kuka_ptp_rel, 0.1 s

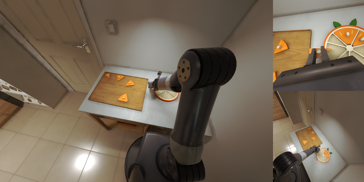R joints -29 38 103 101 -4 81, 529 237 87, 57 23 -79, 41 -91 4, 19. Torso joints 484. Base. Camera 8 182 699, 54 22 -81, 38 -92 0

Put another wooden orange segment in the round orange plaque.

PTP_REL {A1 -0.35, A2 1.22, A3 -1.71, A4 2.35, A5 -4.92, A6 3.92}
GRIP(0.0)
